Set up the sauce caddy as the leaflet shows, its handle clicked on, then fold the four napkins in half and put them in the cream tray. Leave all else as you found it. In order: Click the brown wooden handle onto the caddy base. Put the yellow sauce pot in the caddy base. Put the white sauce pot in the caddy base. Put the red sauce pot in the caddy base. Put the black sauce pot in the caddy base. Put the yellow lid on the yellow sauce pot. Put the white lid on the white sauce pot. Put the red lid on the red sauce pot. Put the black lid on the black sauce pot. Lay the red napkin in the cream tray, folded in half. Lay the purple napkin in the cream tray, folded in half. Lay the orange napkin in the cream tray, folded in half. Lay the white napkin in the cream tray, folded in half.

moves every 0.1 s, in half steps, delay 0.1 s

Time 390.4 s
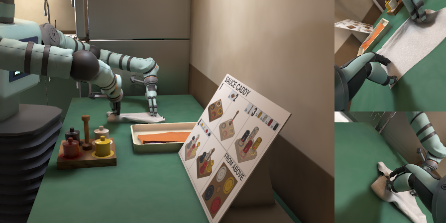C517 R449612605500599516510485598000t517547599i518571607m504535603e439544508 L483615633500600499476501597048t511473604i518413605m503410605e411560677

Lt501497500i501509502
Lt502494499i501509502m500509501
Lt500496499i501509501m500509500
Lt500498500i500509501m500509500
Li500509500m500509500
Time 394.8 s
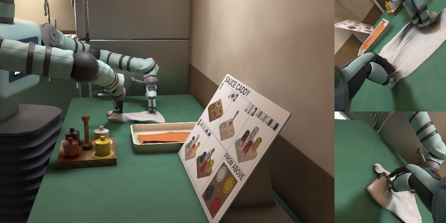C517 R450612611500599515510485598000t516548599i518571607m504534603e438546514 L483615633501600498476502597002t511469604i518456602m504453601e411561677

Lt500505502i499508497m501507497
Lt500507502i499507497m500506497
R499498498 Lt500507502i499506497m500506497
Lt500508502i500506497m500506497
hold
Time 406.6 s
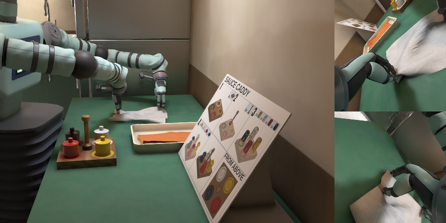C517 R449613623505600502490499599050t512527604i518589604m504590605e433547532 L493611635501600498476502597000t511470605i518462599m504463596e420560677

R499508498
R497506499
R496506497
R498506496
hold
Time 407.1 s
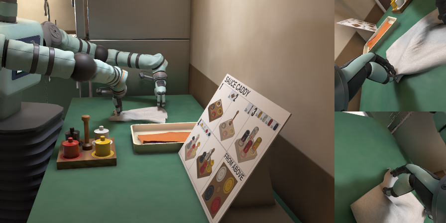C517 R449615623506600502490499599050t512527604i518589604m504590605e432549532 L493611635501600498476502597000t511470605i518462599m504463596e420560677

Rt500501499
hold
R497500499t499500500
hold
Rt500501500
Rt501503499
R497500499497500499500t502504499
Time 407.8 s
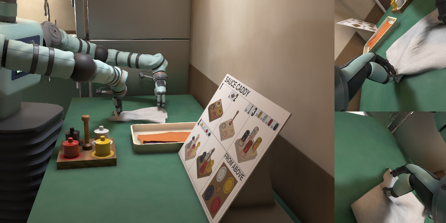C517 R449616623506600501490499599049t512528603i518589604m504590605e432549532 L493611635501600498476502597000t511470605i518462599m504463596e420561677

Rt503504499
R497498499t502503499
R497498499t499499500
Rt498498501
Rt498497501i500497501m500497500
Ri501499500m499491501
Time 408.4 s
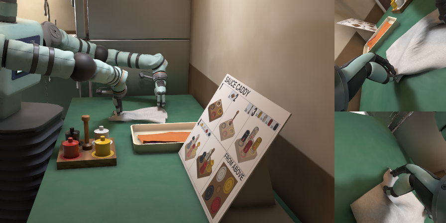C517 R449616623506600500490500599047t513530603i518589604m504589605e432549533 L493611635501600498476502597000t511470605i518462599m504463596e420560677

Ri501491503
Ri502491503m499491501
Ri501491502m499491500
Ri501491502m500492500
Ri500491502m500493501
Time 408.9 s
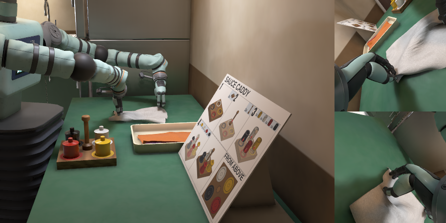C517 R449616623506600501490500599040t512528603i519582606m503578605e432549533 L493611635501600498476502597000t511470605i518462599m504463596e420560677

Ri500491502m500494501
Rm500494501
Ri500491501m500493500
Ri500491501m500493500
Ri501491501m500493500
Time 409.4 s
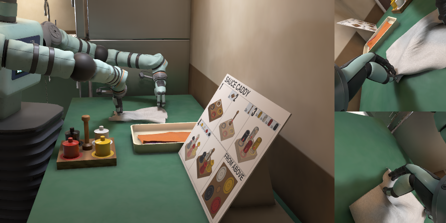C517 R449615623506600501490500599034t512528604i519578607m503571606e432549533 L493611635501600498476502597000t511470605i518462599m504463596e420560677

Rm500494500
Rt500499501m501494500
Rm501494500
Ri500491501m500494500
Rm500494499
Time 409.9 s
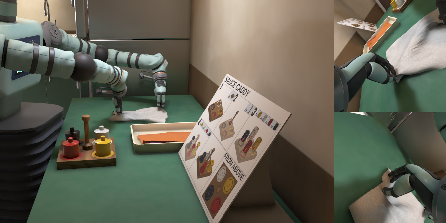C517 R449615623506600501490499599030t512527604i520578607m503562606e432549533 L493611635501600498476502597000t511470605i518462599m504463596e420560677

Rm500494499
Rm500494499
Ri499491501
R497502495499498503500i499484501m500497500
R497502495503498505500
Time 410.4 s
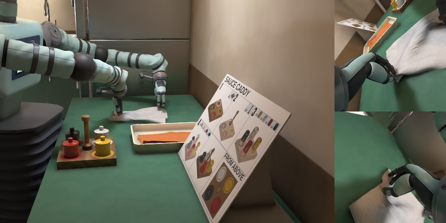C517 R449615623505600502490499599026t512527604i519577608m503555605e432550533 L493611635501600498476502597000t511470605i518462599m504463596e420560677

R499502494503500507500i499484501
Ri499484500
Ri499490500
Ri500494500
hold
Rm500509500
Rm500511501
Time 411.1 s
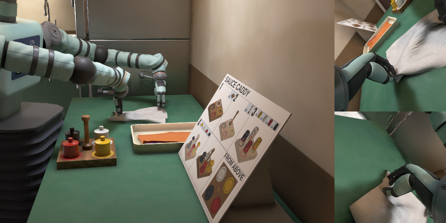C517 R449615623502600504490496599022t511527604i519569608m503554605e432552532 L493611635501600498476502597000t511470605i518462599m504463596e420560677

Rm500511501
Rt500499500m500512501
Rm500511500
Rm500511499
Rm500508499
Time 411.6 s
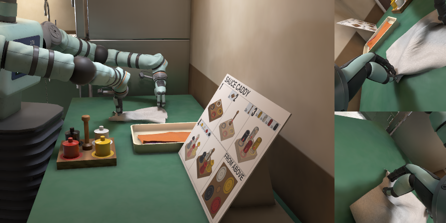C517 R449615623502600504490496599032t511527604i519569608m503574606e432552532 L493611635501600498476502597000t511470605i518462599m504463596e420560677

hold
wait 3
R498500496
hold
hold
Ri499507499m500494500
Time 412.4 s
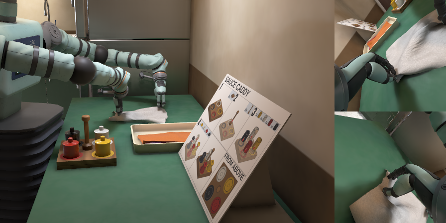C517 R449615623502600504490496599034t511527604i519569608m503578606e432552532 L493611635501600498476502597000t511470605i518462599m504463596e420560677

Ri499493499m500488500
Ri500484499m499492503
Ri500484499m500485497
Ri500484498m500485496
Ri499485498m501485496
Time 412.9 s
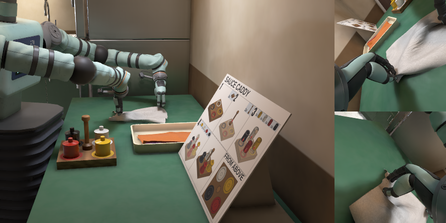C517 R449615624501600504490496599022t511526604i519562608m503561604e432551532 L493611635501600498476502597000t511470605i518462599m504463596e420560677

Ri499485497m501488497
Ri499485496m501489497
Ri499486496m500489496
Ri499488496m500489496
Ri499491496m500490496
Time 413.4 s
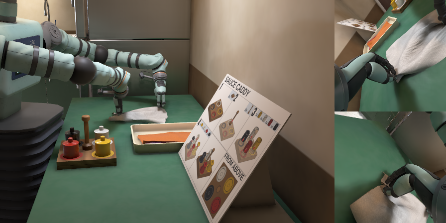C517 R449615623502600503490497599003t511527604i518543604m504542599e432551532 L493611635501600498476502597000t511470605i518462599m504463596e420560677

Rm501492496
hold
Ri500496497
hold
Ri500497497m499498499
Ri500496497
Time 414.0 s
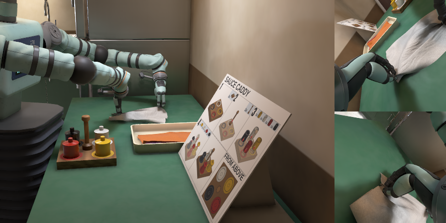C517 R449615623502600503490497599000t511526604i517538600m505538597e432551532 L493611635501600498476502597000t511470605i518462599m504463596e420560677

hold
hold
Ri499497498
hold
Rt501510499
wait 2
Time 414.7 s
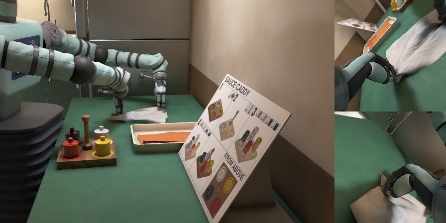C517 R449615623502600503490497599000t511527605i518538600m504538597e432551532 L493611635501600498476502597000t511470605i518462599m504463596e420560677

hold
hold
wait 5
R496498497
R496496497
R496494497
